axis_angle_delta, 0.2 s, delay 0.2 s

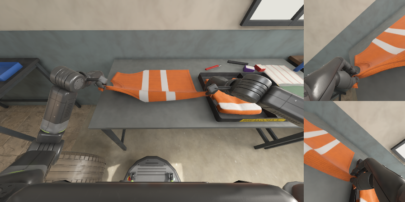R 456 -295 155, 19 0 -98, 98 -1 19, 1, tips 16 42 124, 22 58 127, 1 57 126, -13 49 122, -27 50 110. L 498 267 156, 19 0 -98, -98 0 -19, 0, tips 16 -41 125, 22 -57 127, 3 -55 126, -13 -47 121, -28 -49 110. Base. Head 0 50. Camera 93 -1 560, 60 0 -80, 0 -100 0

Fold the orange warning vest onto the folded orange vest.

right position: 0.7 0.2 4.6; rotation: -0.04 -1.00 -0.05 6.2; gripper: 0.0; thumb: 0.7 4.5 -2.8; index: -0.3 -2.9 -1.4; middle: 0.3 -1.4 -0.7; ring: 0.0 0.0 0.0; little: 0.0 0.0 0.0
left position: 0.5 0.1 4.6; rotation: 0.01 -1.00 0.00 6.5; gripper: 0.0; thumb: 0.6 -4.6 -3.0; index: -0.3 3.3 -1.6; middle: 0.2 1.4 -0.8; ring: 0.0 -0.1 0.0; little: 0.0 0.0 0.0
base: 0.0 0.0 0.0
